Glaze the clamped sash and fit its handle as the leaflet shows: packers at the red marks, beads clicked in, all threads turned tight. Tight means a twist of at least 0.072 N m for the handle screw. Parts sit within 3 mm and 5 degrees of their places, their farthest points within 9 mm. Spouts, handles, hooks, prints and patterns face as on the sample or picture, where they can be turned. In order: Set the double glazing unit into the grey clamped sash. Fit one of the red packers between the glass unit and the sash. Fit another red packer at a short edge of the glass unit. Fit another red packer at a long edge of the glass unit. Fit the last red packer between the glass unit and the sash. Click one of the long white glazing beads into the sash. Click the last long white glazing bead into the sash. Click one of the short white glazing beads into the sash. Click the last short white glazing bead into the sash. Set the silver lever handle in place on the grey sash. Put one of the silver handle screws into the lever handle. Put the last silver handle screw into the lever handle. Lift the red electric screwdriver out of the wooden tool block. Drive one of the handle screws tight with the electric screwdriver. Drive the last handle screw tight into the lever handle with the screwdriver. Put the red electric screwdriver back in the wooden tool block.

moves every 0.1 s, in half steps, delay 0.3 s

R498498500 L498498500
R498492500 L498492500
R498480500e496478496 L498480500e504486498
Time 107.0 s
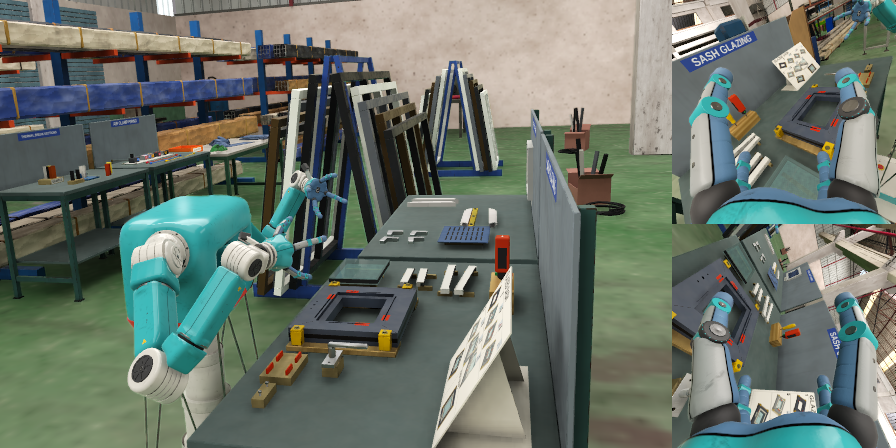C513 R473597622549513586583463458126t500427623i572500623m500572623r428500623e403643553 L488597784545511411420461455126t500573623i573500623m500427623r427500623e425649817

R500464500e491460495 L500464500e504470496
R500452500e493448495 L498452500e504458498
R498444500e499444494 L498444500e506452501
R498448500e498450496 L500448500e506456499
R500454500e496454498 L500454500e502458498
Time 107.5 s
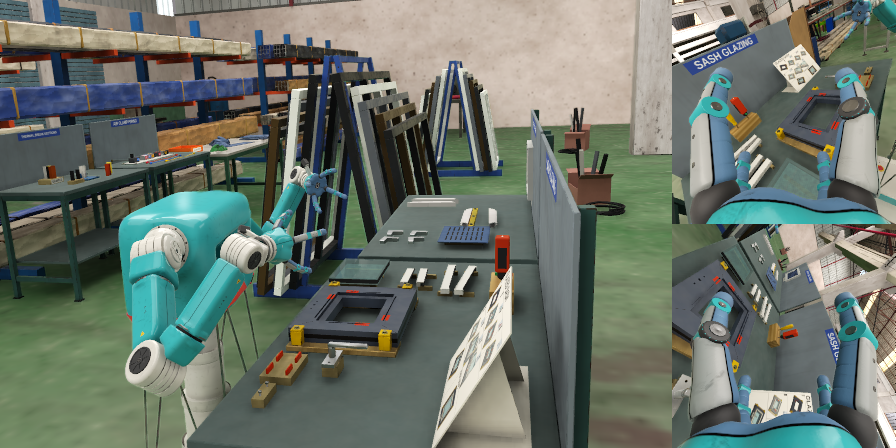C513 R473591622549513586583462458126t500427623i572500623m500572623r428500623e403638552 L488592784545511411420461455126t500573623i573500623m500427623r427500623e425645816

R500458500e496456498 L498458500e500460498
R498458500e496458498 L498458500e500460498
R498458500e496458498 L500458500e502460498
R500460500e496458498 L500458500e500462498
R500470500e492466503 L500470500e495468494
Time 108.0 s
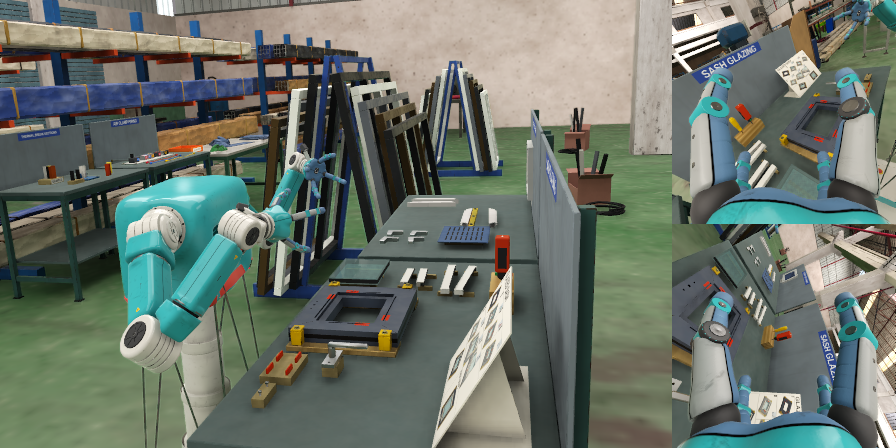C513 R473579622549513586583463458126t500427623i572500623m500572623r428500623e403624551 L488579784545511411420461455126t500573623i573500623m500427623r427500623e426633816

Re492480503 L500484500e495484492
R498494500
hold
hold
hold
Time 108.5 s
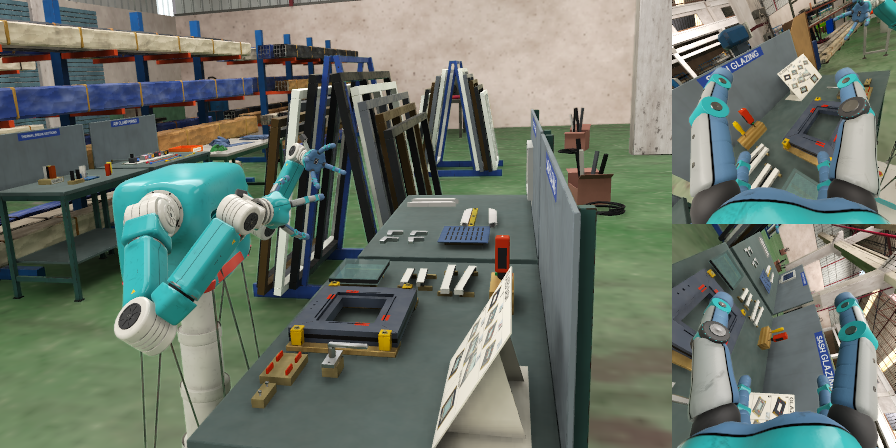C513 R473572622549513586583463459126t500427623i572500623m500572623r428500623e401615551 L488572784545511411420461455126t500573623i573500623m500427623r427500623e426624815

hold
B496500506
L498498500 B489500517
B481500531
R490494503 L488496503 B473500545
R494496502 L492496502 B466500557
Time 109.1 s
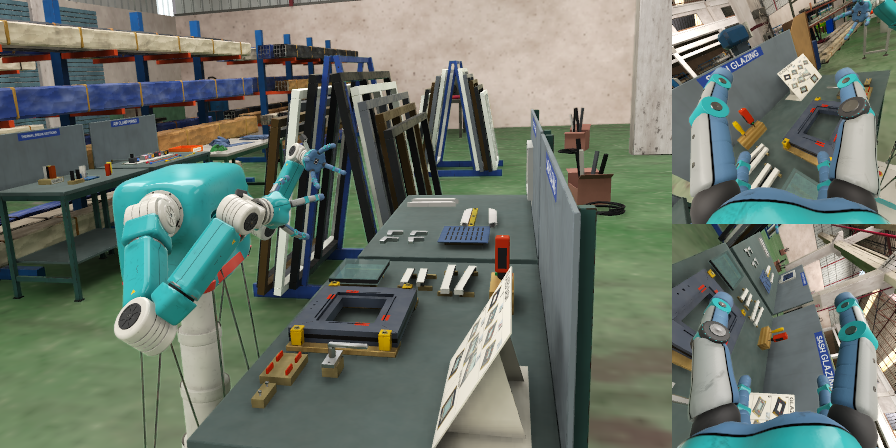C513 R474572622549513586583463459126t500427623i572500623m500572623r428500623e401615551 L488572784545511411420461455126t500573623i573500623m500427623r427500623e425625816

R500498502 B461501569
L498498502 B457501580
R500498500 B453500590
B452501596
L498496500 B452502598
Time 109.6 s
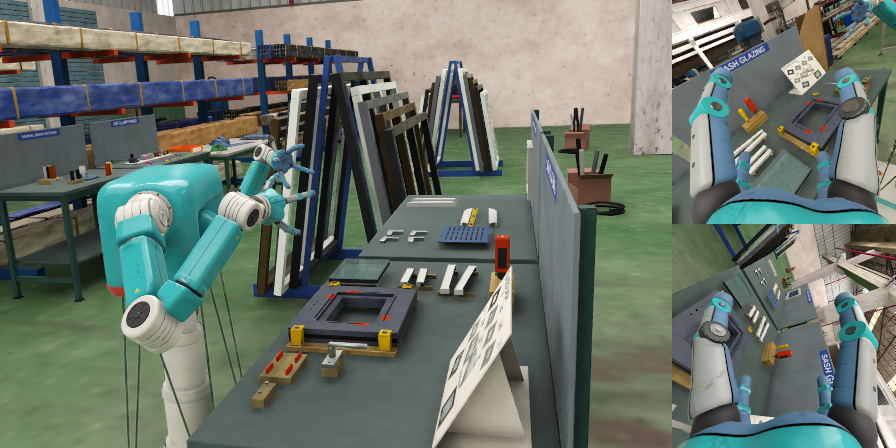C513 R467572632538513592587463469126t500427623i572500623m500572623r428500623e404615553 L462572795555511417426461445126t500573623i573500623m500427623r427500623e392625819

R502498502 B454501601
B457501598
B463502590
B469503581
B476503570
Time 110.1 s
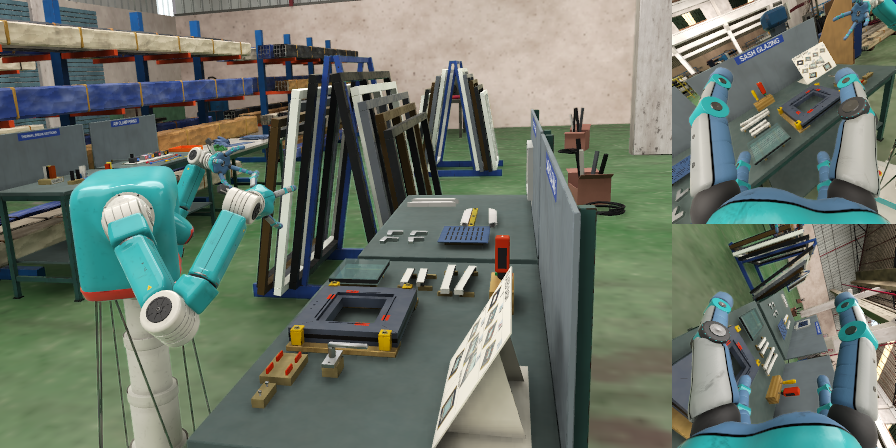C513 R452572654513513598592463493126t500427623i572500623m500572623r428500623e412615560 L404572810575511435443461428126t500573623i573500623m500427623r427500623e334625814

R503498497 B484503556
L504498497 B493503539
L506500501 B503503524
R504500502 B513503517
R503500499 B524503516
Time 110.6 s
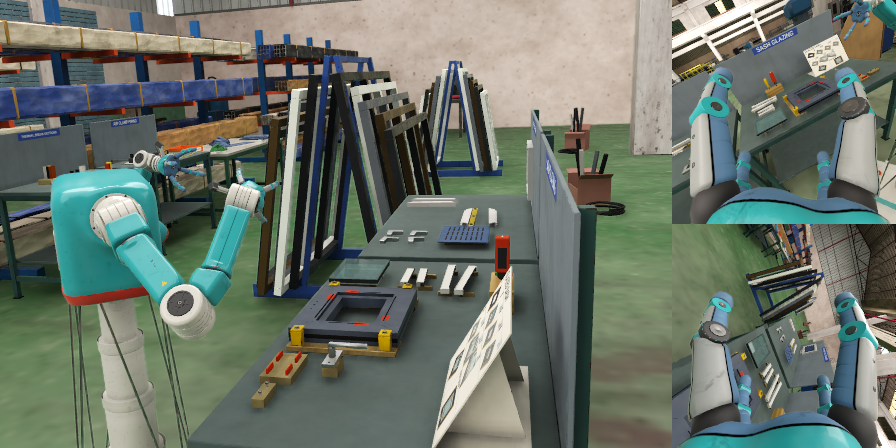C513 R441572667494513599592462510126t500427623i572500623m500572623r428500623e420614568 L364572812586511450457461418126t500573623i573500623m500427623r427500623e296625804

L506498501 B535502515
B544502517
L505500503 B552501526
B558502534
L499498502 B564502539
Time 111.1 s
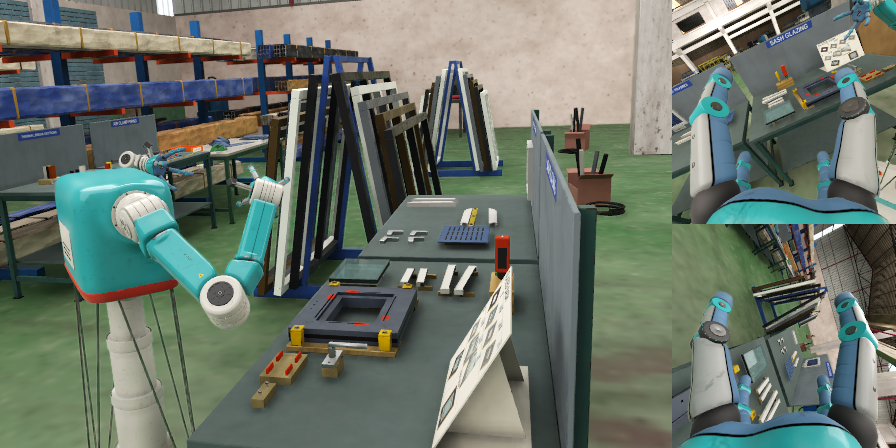C513 R449572683483513598590462520126t500427623i572500623m500572623r428500623e439615583 L358572818591511460467461414126t500573623i573500623m500427623r427500623e290625803

R502498504 B567502543
B568502544
B567503545
L496498499 B565504541
B561504534
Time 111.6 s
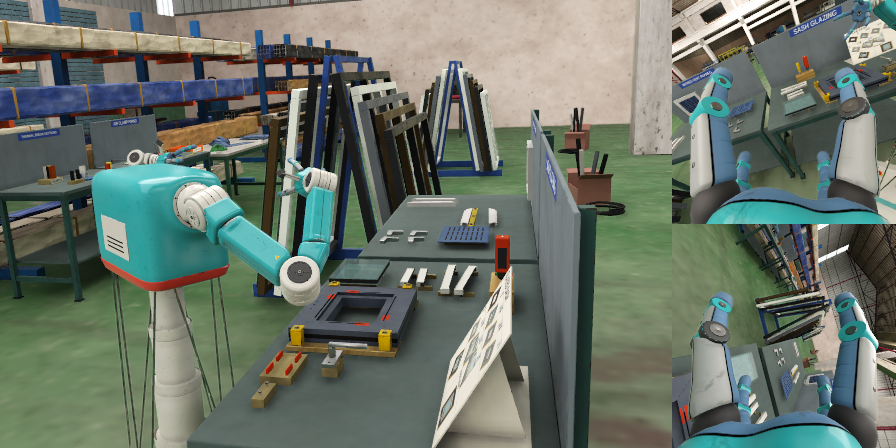C513 R472572713470513595587462532126t500427623i572500623m500572623r428500623e479615616 L363572835595511472478461410126t500573623i573500623m500427623r427500623e299625811

B554504527
L499496496 B546505518
L500496497 B537505509
R498496497 B528506500
B517507492
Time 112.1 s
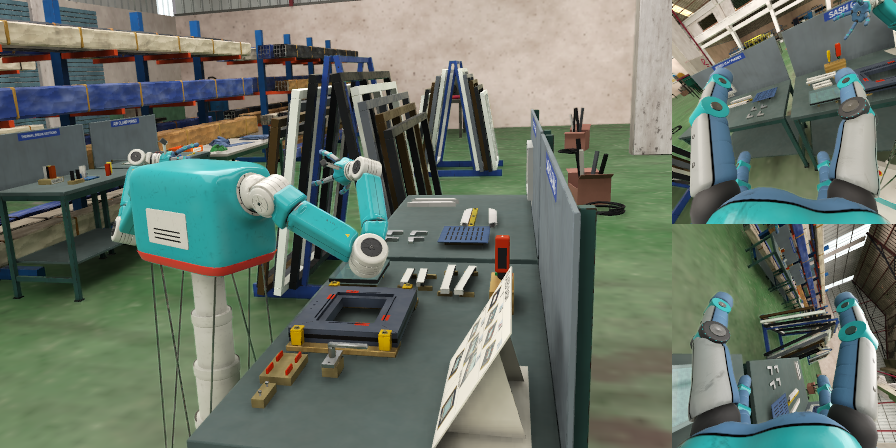C513 R495572761450513586578463551126t500427623i572500623m500572623r428500623e519615662 L362572855599511494499461408126t500573623i573500623m500427623r427500623e303625817

hold
B499507480
B497506482
B497505477
B497505469
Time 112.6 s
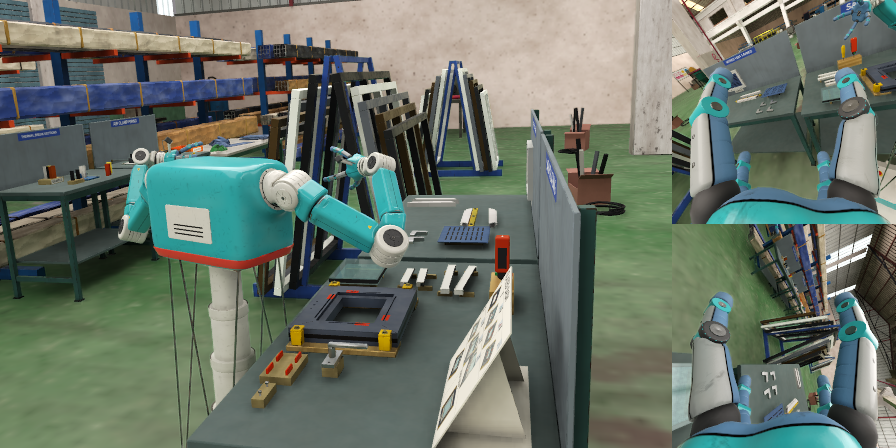C513 R502572775446513583575463554126t500427623i572500623m500572623r428500623e531614677 L365572865599511498503461408126t500573623i573500623m500427623r427500623e308625823

L501498502 B498505461
R499498498 B498504454
L503498500 B498503446
R500498497 B498502439
B499500433
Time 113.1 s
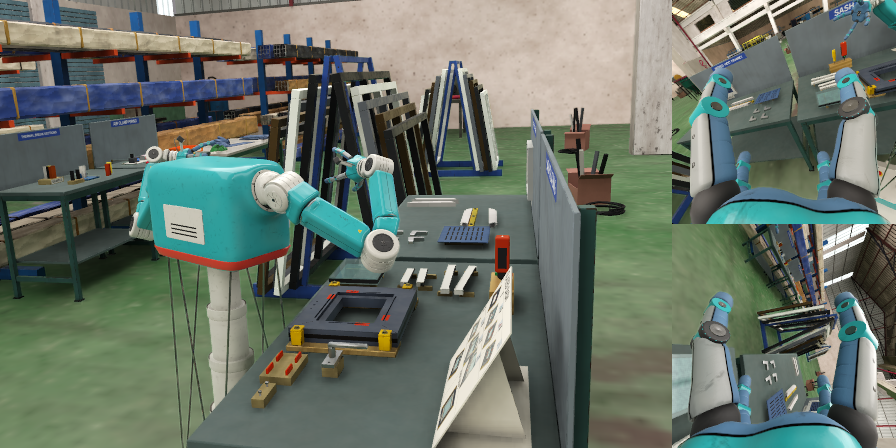C513 R504572766455513588580463546126t500427623i572500623m500572623r428500623e524614666 L376572867599511489494461408126t500573623i573500623m500427623r427500623e316625832

B500499427
B500498422
B500497417
L500498500 B501495415
R501498498 B501493415
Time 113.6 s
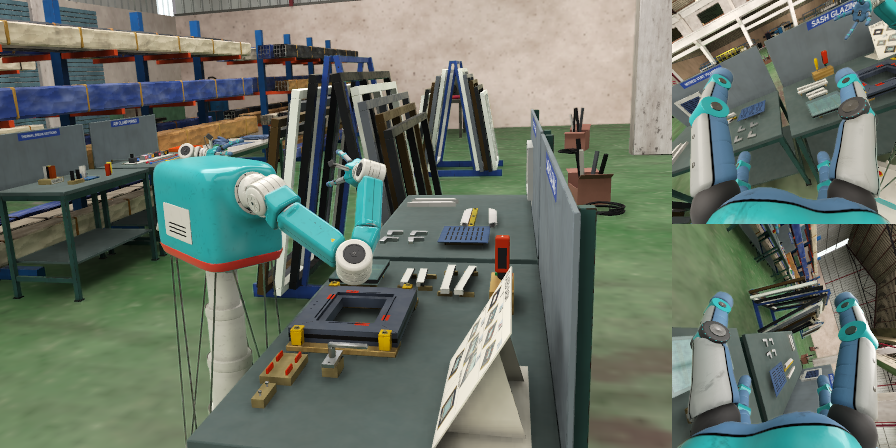C513 R507572744475513596588463528126t500427623i572500623m500572623r428500623e505615642 L405572871594511467474461412126t500573623i573500623m500427623r427500623e338625850

B501492414
B501491414
B501489418
B501487422
L500498498 B500486426
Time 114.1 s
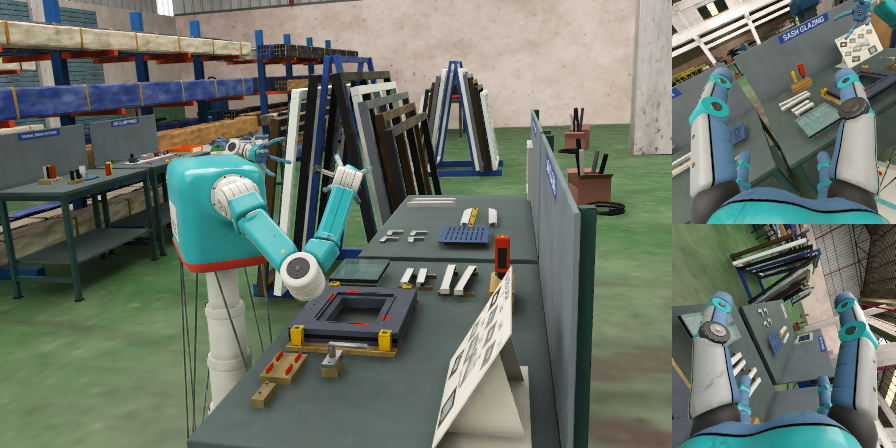C513 R504572714505513599593463500126t500427623i572500623m500572623r428500623e472615618 L445572866580511441449461423126t500573623i573500623m500427623r427500623e375624866

B499484434
B498482439
B498480443
B497479448
L500498500 B497477456
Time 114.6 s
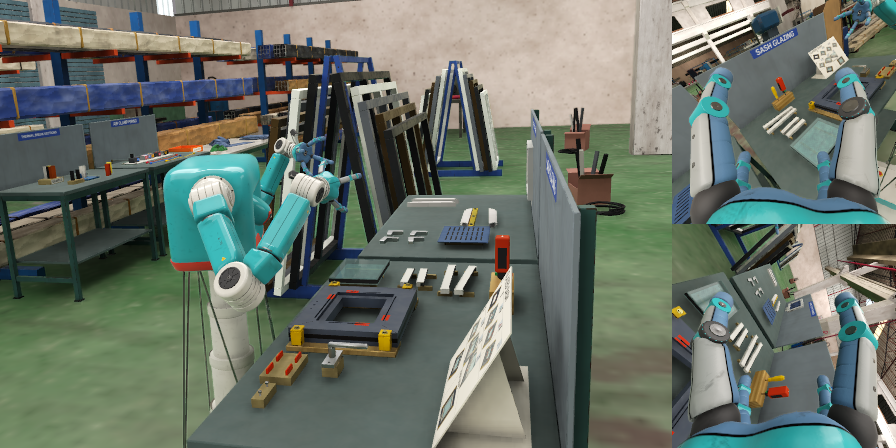C513 R495572688533513594589463474126t500427623i572500623m500572623r428500623e436615606 L482572851560511420429461441126t500573623i573500623m500427623r427500623e415625871

R500498502 B496476462
B496475471
L498498500 B496474477
B496473485
L498498502
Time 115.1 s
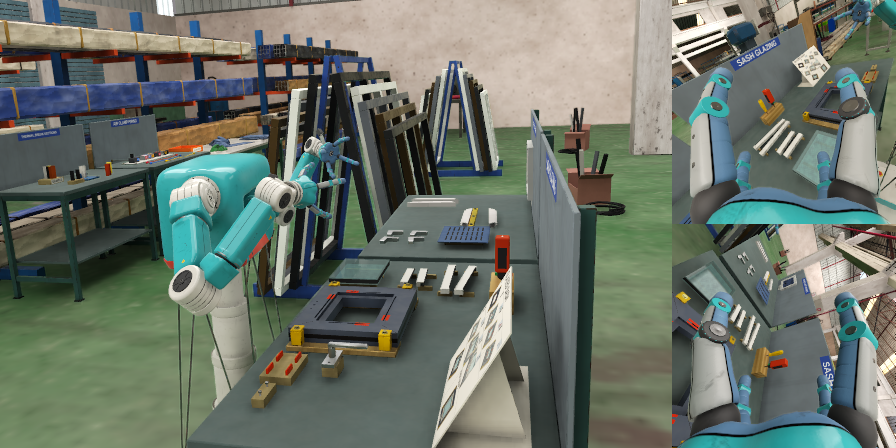C513 R486572674549513586583463458126t500427623i572500623m500572623r428500623e413615603 L502572836544511411420461455126t500573623i573500623m500427623r427500623e440625868

hold
hold
L498498500
R500498502
hold
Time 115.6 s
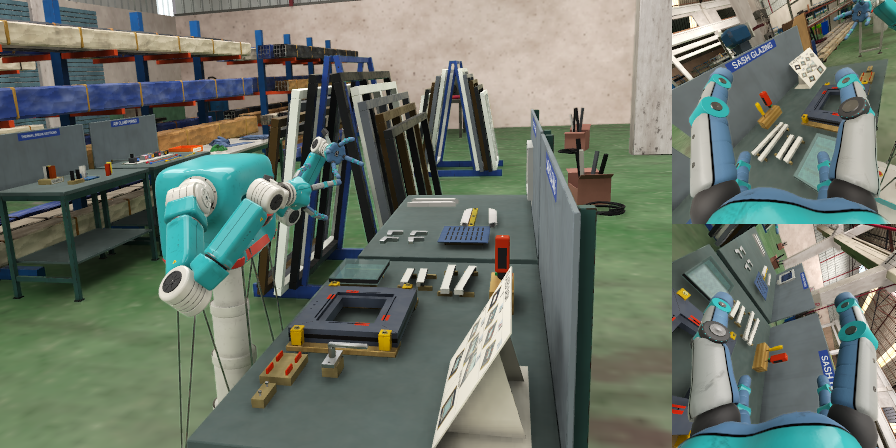C513 R484572672552513584581463455126t500427623i572500623m500572623r428500623e408615604 L505572833541511409418461458126t500573623i573500623m500427623r427500623e444625867

hold
hold
hold
B500500500 E497500
E483500
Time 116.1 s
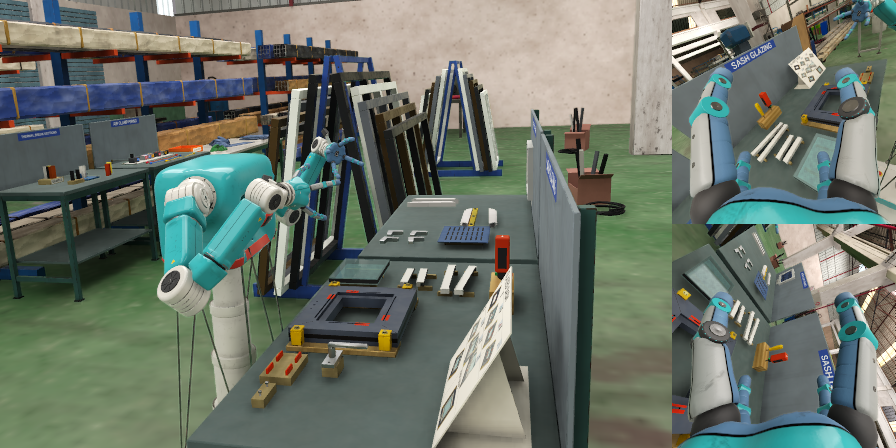C513 R483572671553513584581463455126t500427623i572500623m500572623r428500623e407615604 L505572833541511409418461458126t500573623i573500623m500427623r427500623e445625867

E467500
E462500
hold
hold
hold
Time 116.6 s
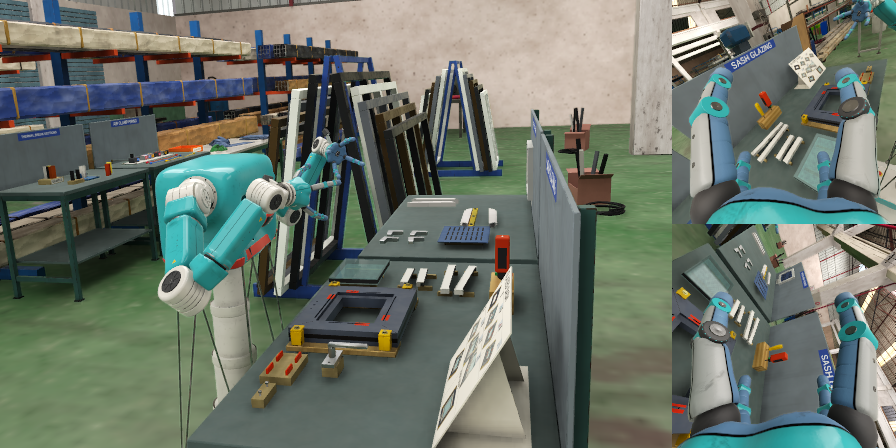C513 R484572671553513584581463455126t500427623i572500623m500572623r428500623e408615604 L506572833540511409418461459126t500573623i573500623m500427623r427500623e445625867

hold
hold
hold
hold
Li498500499m500502499r502500499
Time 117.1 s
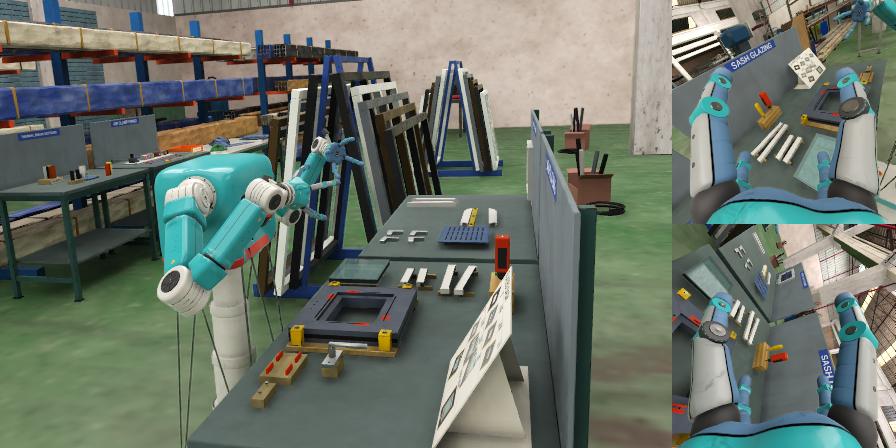C513 R483572671553513584581463455126t500427623i572500623m500572623r428500623e407615604 L505572833541511409418461459126t500573623i573500623m500427623r427500623e445625867

Lm500514504
Li497500499m500521505r503500499
Li495500500m500521504r505500500
Li494500501m500521503r506500501
Lm500521501
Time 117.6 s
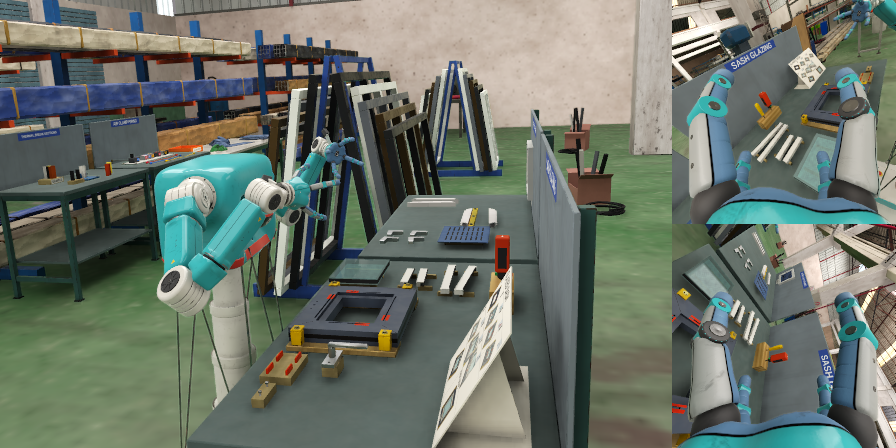C513 R483572671553513584581463455126t500427623i572500623m500572623r428500623e407615604 L505572833540511409418461459126t500573623i571500623m500431623r429500623e445625867

Lm500521499
Li499500500m500521498r501500500
Lm500521496
Lm500520494
Lm500519493
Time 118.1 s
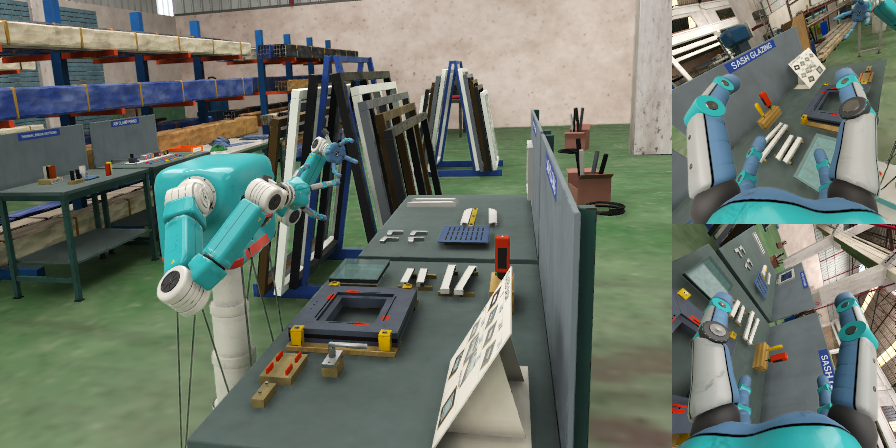C513 R483572671553513584581463455126t500427623i572500623m500572623r428500623e407615604 L505572833540511409418461459098t500573623i565500623m500462628r435500623e445625867

Lm500518491
Lm500517490
Lm500517489
L498496501m500515488
Lm500512489
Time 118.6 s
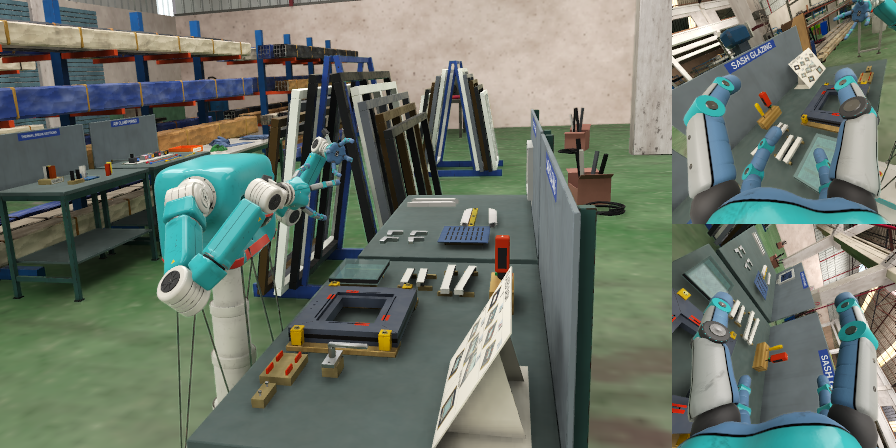C513 R483572671553513584581463455126t500427623i572500623m500572623r428500623e407615604 L505572833540511409418461459069t500573623i564500623m500490620r436500623e445625867

L498496501
hold
hold
Rt500506500m500498499r504500500 L498498501
Rr521500505
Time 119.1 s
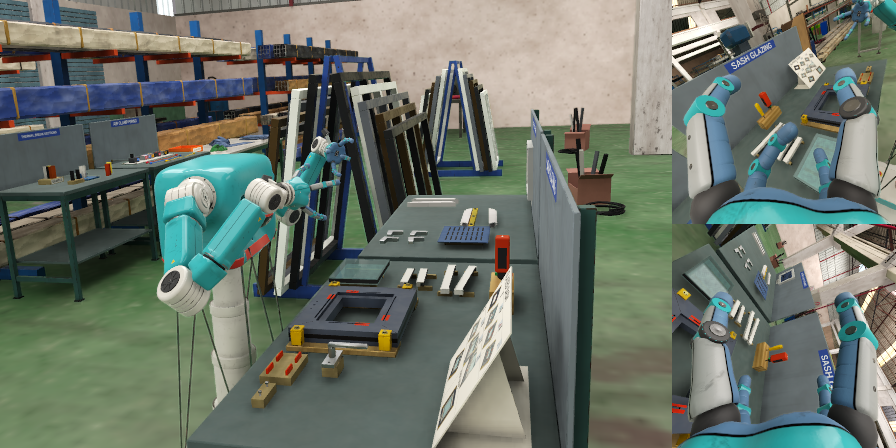C513 R483572671553513584581463455126t500427623i572500623m500572623r428500623e407615604 L505572833540511409418461459050t500573623i564500623m500510605r436500623e445624867

Rt500507500m500498499r521500505
Rm500495500r521500504
Rm500495501r521500502
Rr521500500
Rr521500498
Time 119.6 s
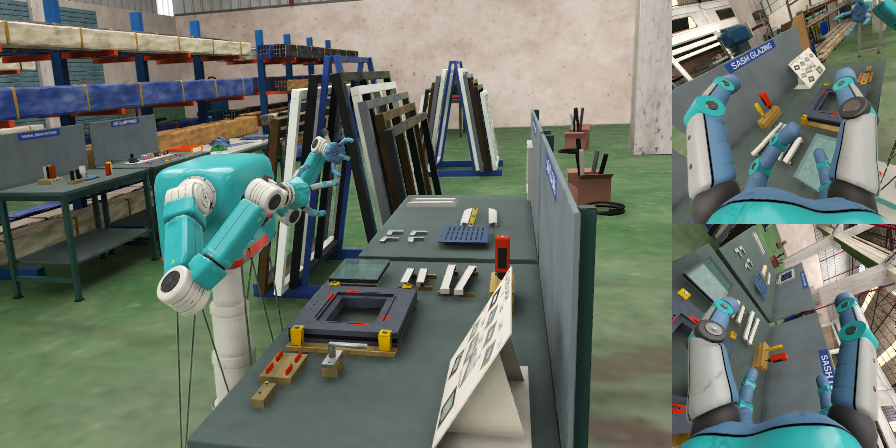C513 R483572671553513584581463455123t500434623i572500623m500570623r441500627e407615604 L505572833540511409418461459048t500573623i564500623m500511604r436500623e445624867

Rr521500497
Rm500499500r520500495
Rr520500494
Rr519500492
Rr518500491
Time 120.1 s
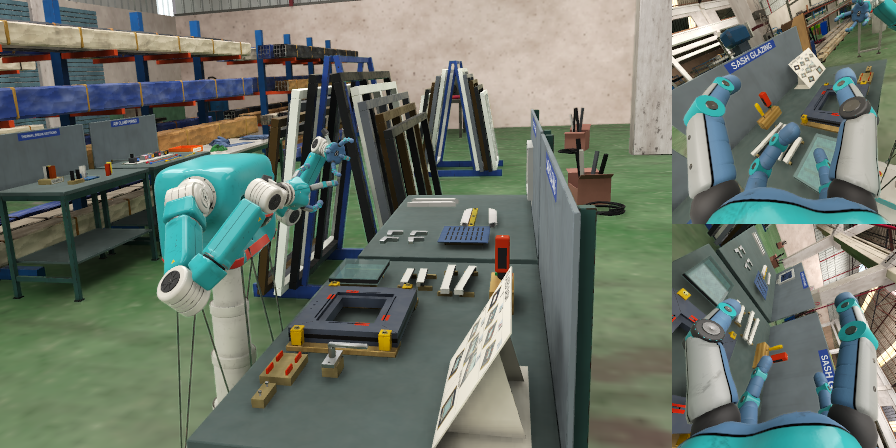C513 R483572671553513584581463455116t500436623i572500623m500565624r470500627e407615604 L505572833540511409418461459048t500573623i564500623m500511604r436500623e445625867

Rr517500490
Rr516500488
R498496501r514500489
Rr510500490
hold
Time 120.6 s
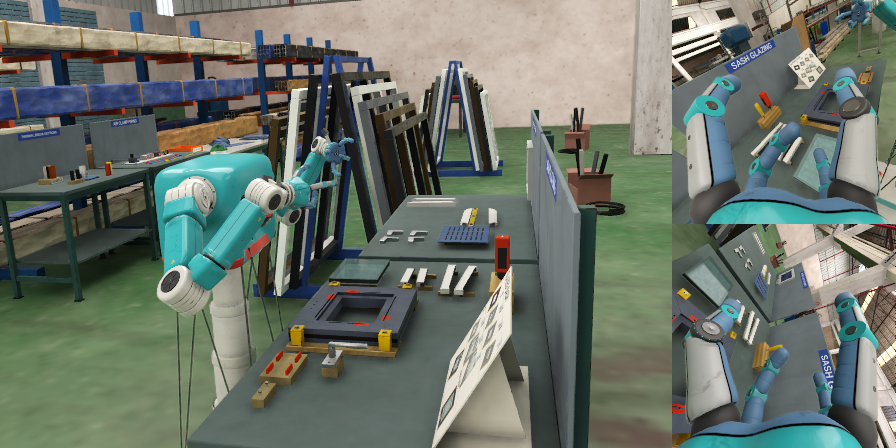C513 R483572671553513584581463455115t500435623i572500623m500564624r500500615e407615604 L505572833540511409418461459048t500573623i564500623m500511604r436500623e445625867

hold
R508506506499500502500 L502510499504500505500
R521516515495500506500r500500499 L508528498508502512500
R535532531490498509500 L513554494515502523500
R542548550485498513500 L520576492521502534500
